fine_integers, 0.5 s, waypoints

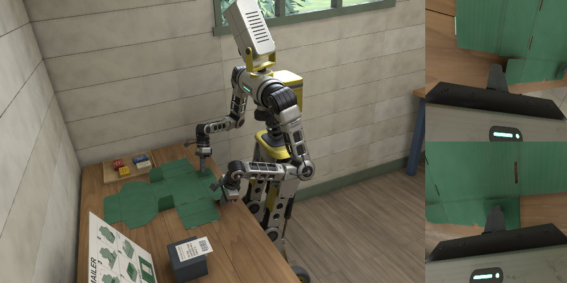R 348 -79 23, 22 36 -91, 14 -93 -33, 0. L 330 217 28, 25 -33 -91, -3 -94 33, 0. Base. Camera 585 1304 892, -19 -87 -45, -96 27 -10
34848,-7903,2296,-27585,-1447,-3485,0,33009,21700,2839,27789,206,3629,0,0,0,0

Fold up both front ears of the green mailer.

34761,-7921,1401,-27661,-1437,-3360,0,33327,18956,4583,27792,188,3608,0,-3,7,2
